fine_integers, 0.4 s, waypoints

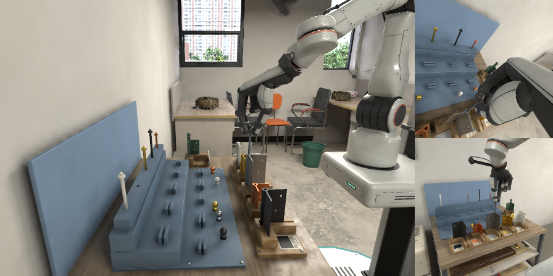R 516 91 174, 6 -4 -100, 71 -70 7, 3, tips 21 54 176, 34 80 178, 9 77 178, -14 61 80, -31 60 72. Base. Camera 675 801 359, -3 -96 -29, -100 4 0
51582,9101,17440,28464,11840,549,307,2133,5381,17634,3351,7965,17765,907,7671,17838,-1420,6100,7951,-3145,5980,7227,0,0,0

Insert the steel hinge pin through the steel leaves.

51634,9120,12285,28461,11845,585,0,2120,6683,17210,3188,7247,17467,863,7109,17514,-1452,6067,7957,-3094,5981,7246,-4,2,1
